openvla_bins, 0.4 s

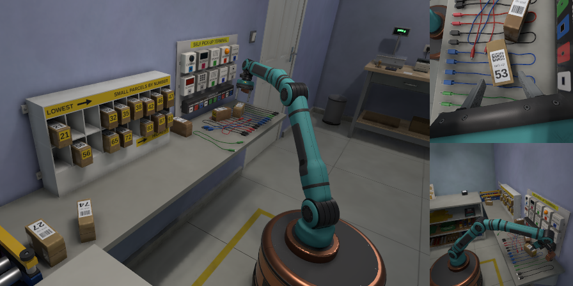R 180 -293 1984, -23 97 -2, -95 -22 24, 70. Base. Camera 728, 9 -89 -46

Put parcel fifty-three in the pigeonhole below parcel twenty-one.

128 128 128 128 128 128 162 128 128 128
